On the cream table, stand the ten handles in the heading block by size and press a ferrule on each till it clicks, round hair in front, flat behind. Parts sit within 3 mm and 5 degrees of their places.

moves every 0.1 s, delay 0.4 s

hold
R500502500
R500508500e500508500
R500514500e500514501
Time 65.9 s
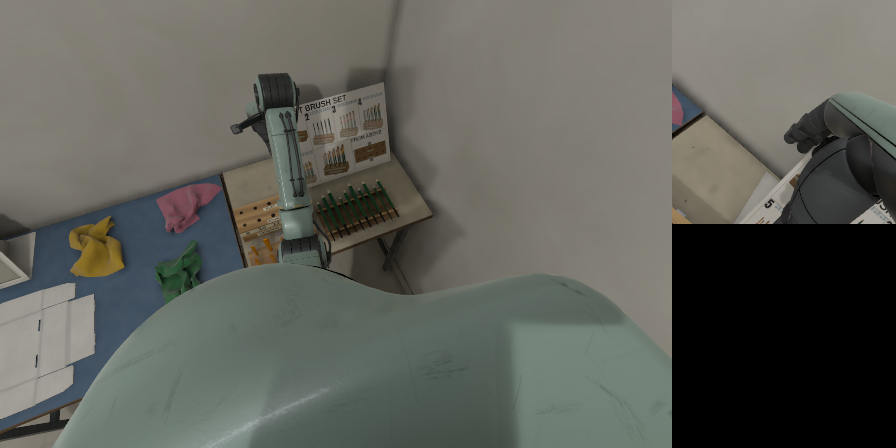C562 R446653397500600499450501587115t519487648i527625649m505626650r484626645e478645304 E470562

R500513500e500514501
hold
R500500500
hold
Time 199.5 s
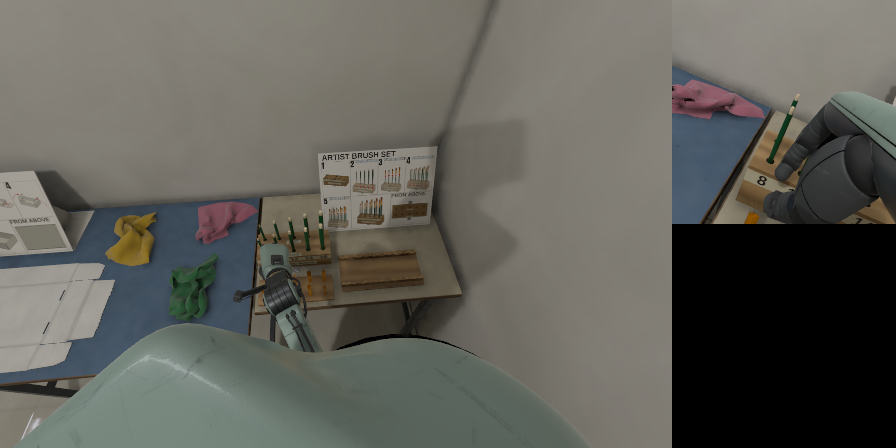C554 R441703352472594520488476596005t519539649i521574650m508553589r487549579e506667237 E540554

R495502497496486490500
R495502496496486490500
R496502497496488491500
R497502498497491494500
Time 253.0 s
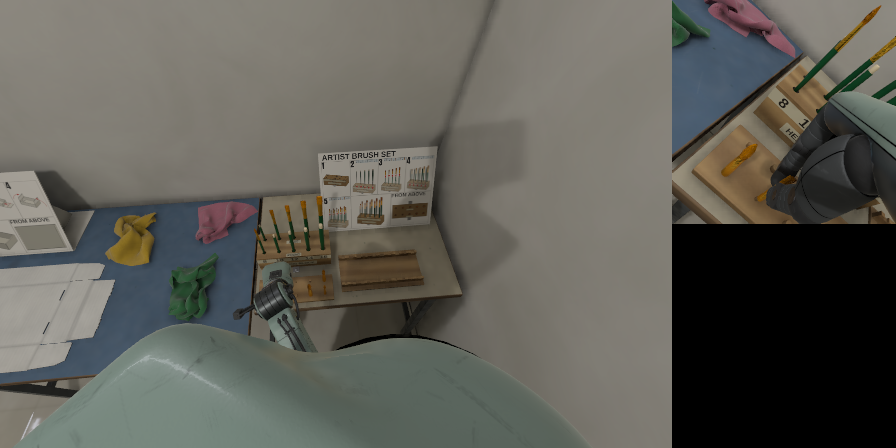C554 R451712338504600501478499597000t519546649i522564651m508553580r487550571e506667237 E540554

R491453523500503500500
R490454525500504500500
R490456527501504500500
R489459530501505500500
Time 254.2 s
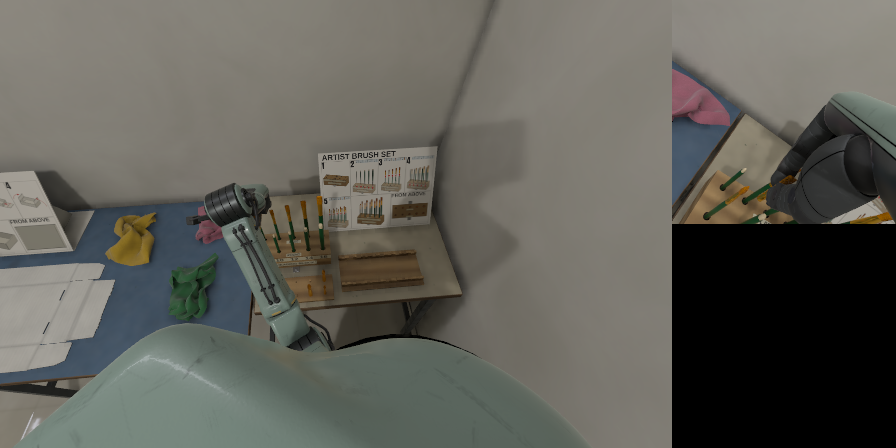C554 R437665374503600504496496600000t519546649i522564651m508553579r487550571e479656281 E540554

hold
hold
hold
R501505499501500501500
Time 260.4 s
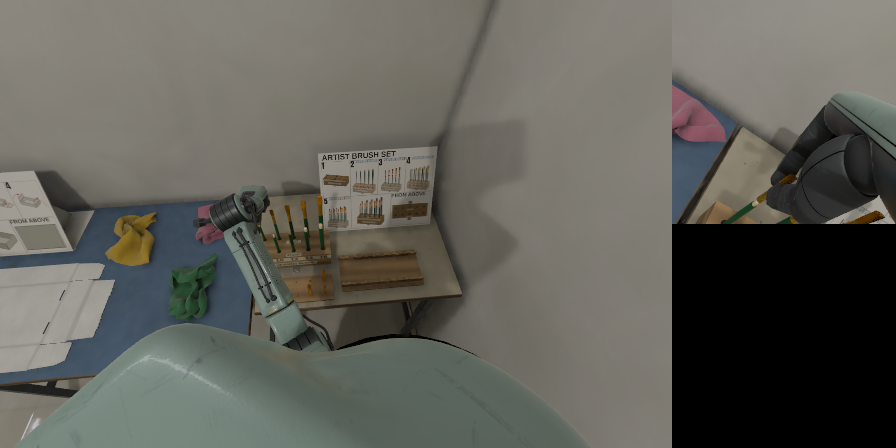C554 R434678382502599513497487599000t520546648i522564651m508553579r487551570e481658277 E540554

R501503500
hold
R501502500
R501499500
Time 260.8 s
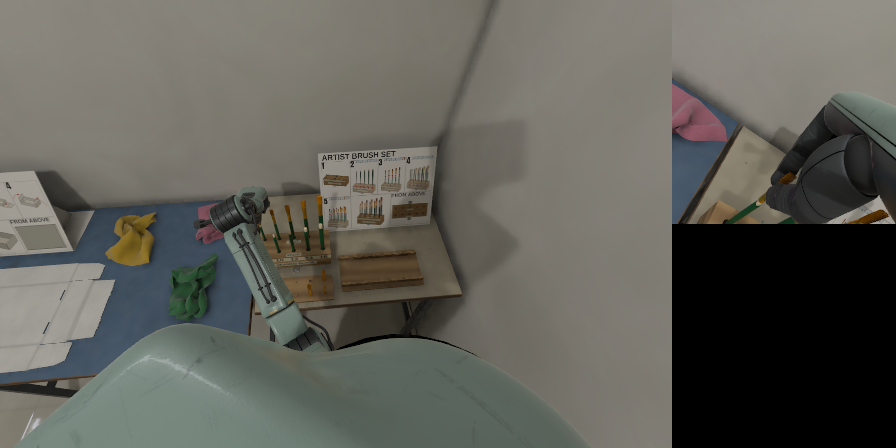C554 R433678382502599513497487599000t520546648i522564651m508553579r487551570e481658277 E540554

R500496500
R500493500
R500492500
hold
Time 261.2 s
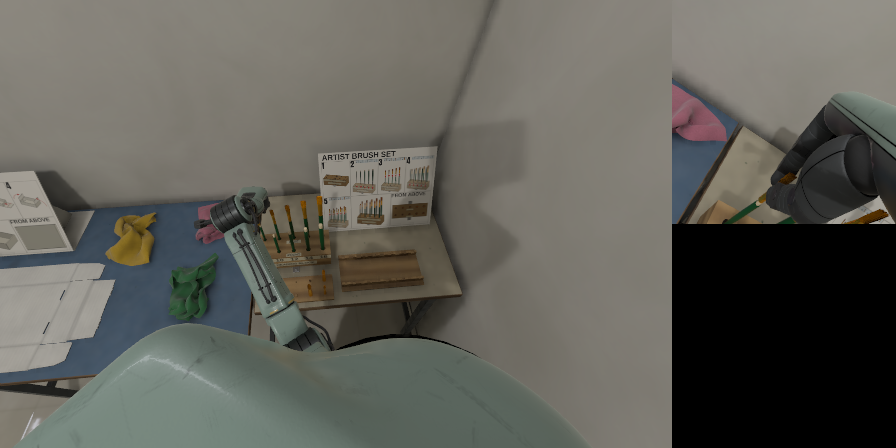C554 R434678382502599513497487599000t520546648i522564651m508553579r487551570e481658277 E540554

R500498500
hold
hold
R502503500
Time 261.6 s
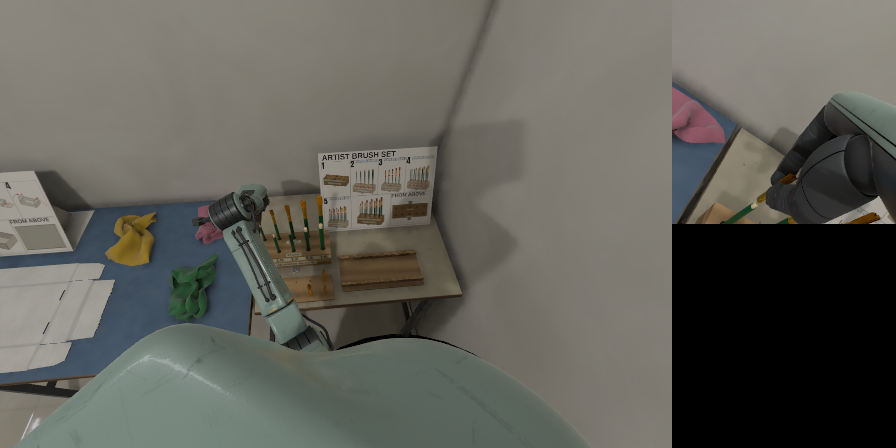C554 R434676382502599513497487599000t520546648i522564651m508553579r487551570e480658278 E540554

R504505501500499501500
R503506501t501506498
R501505500
R500505500
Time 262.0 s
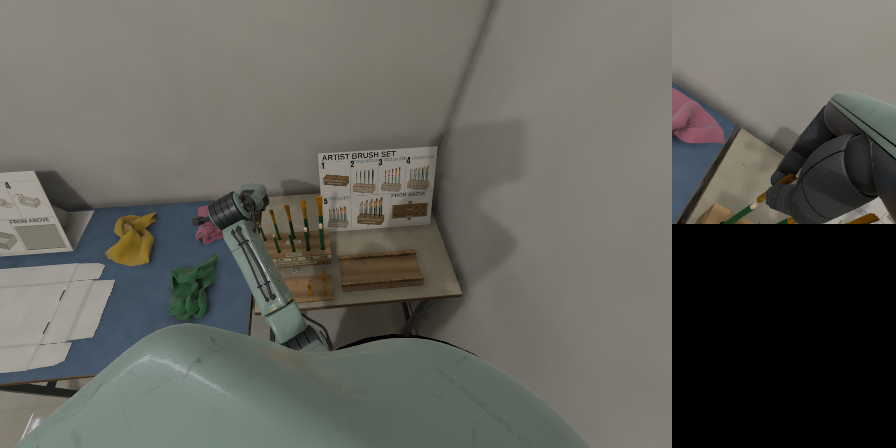C554 R434676382502599513497487599000t520546648i522564651m508553579r487551570e481658278 E540554

R500505500
hold
hold
hold
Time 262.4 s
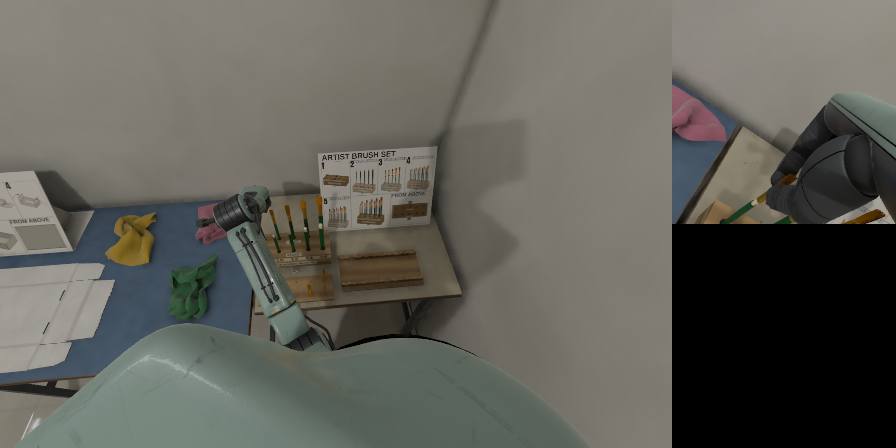C554 R434678382501599513496487599000t520546648i522564651m508553579r487551570e481658277 E540554

hold
R500500499
R500498499
R500498500
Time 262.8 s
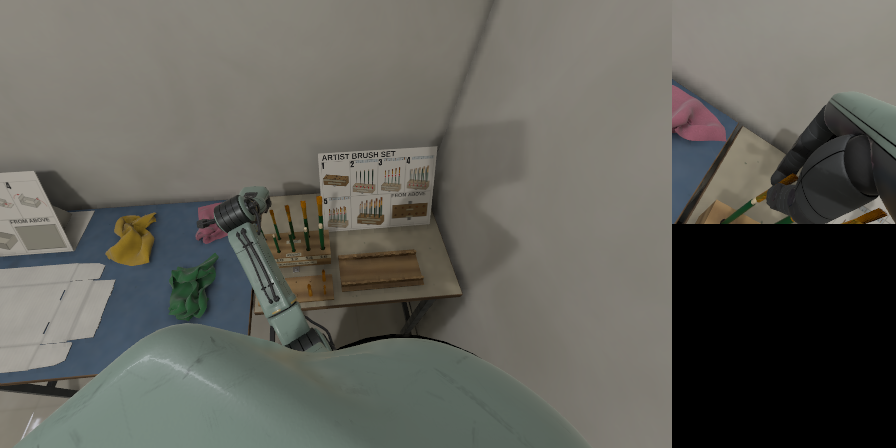C554 R434679383501599513496487599000t520546648i522564651m508553579r487551570e481658277 E540554

hold
hold
hold
R499499500
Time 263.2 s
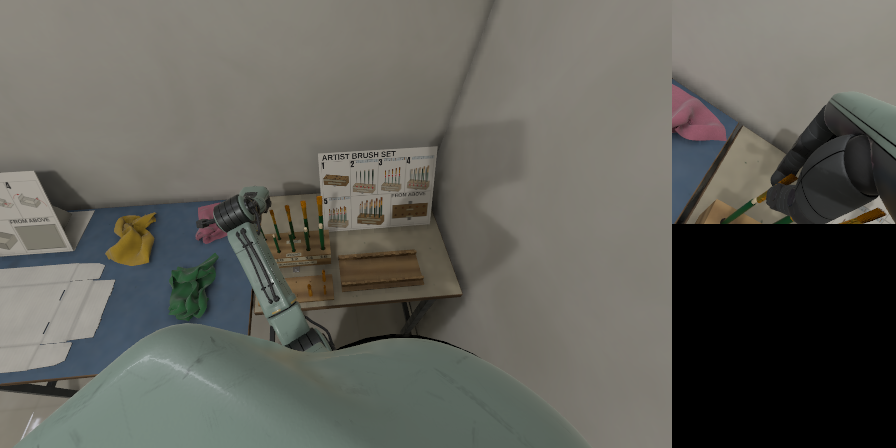C554 R435678382501599513496487599000t520546648i522564651m508553579r487551570e482658277 E540554

hold
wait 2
R500502500
R500503500
R500503500
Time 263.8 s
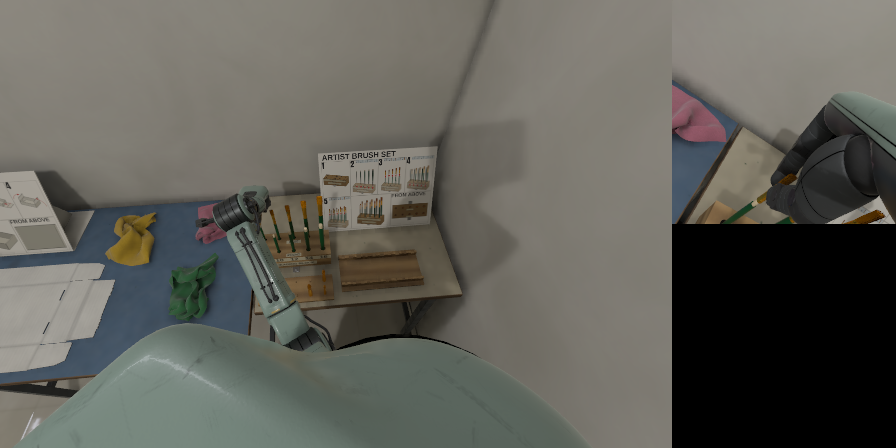C554 R434678382501599513496487599000t520546648i522564651m508553579r487551570e481658277 E540554

R500503500
hold
hold
hold
R499502501
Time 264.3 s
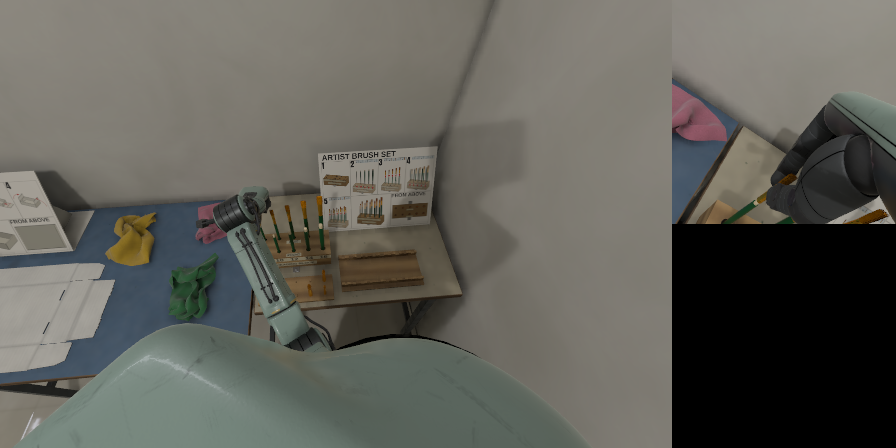C554 R434679382501599513496487599000t520546648i522564651m508553579r487551570e482658277 E540554

R499505501501499499500
R500505500
R500504500
hold
hold
